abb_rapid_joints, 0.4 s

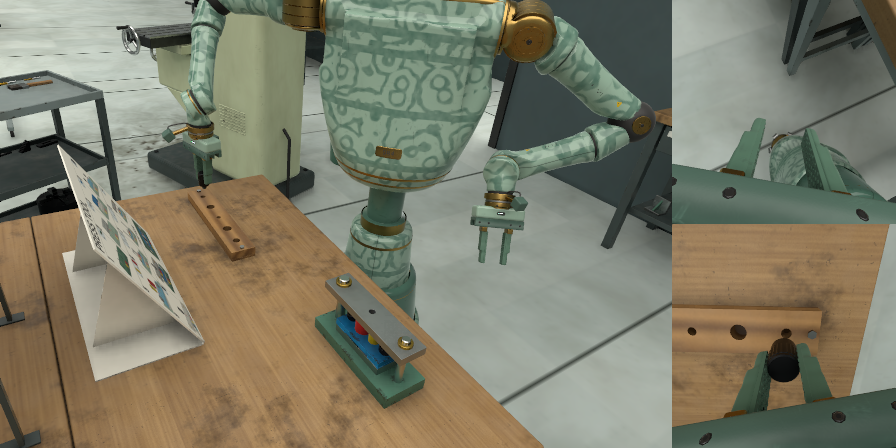R joints 93 119 -147 119 68 -51 -121, 80 -494 87, 0 0 -100, -50 -86 -1, 27. L joints -12 64 -65 132 4 -82 -61, 171 279 65, 46 9 -88, 17 -99 -1, 39. Torso joints 512. Base. Camera 1174 89 699, -84 -16 -52, -23 97 8
T_ROB_R: MoveAbsJ [93.1,119.1,-147.2,118.6,67.6,-50.9,-121.0], vmax, fine, tool0;
T_ROB_R: g_MoveTo 27.3;
T_ROB_L: MoveAbsJ [-11.6,63.5,-65.0,132.0,3.5,-81.8,-60.6], vmax, fine, tool0;
T_ROB_L: g_MoveTo 38.7;
Set_torso [511.6];
Set_base [0.0,0.0,0.0];

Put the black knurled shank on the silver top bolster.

T_ROB_R: MoveAbsJ [85.4,109.8,-142.3,126.1,61.9,-52.6,-109.7], vmax, fine, tool0;
T_ROB_R: g_MoveTo 23.2;
T_ROB_L: MoveAbsJ [-11.4,63.1,-65.2,131.0,3.2,-81.1,-60.8], vmax, fine, tool0;
Set_torso [516.0];
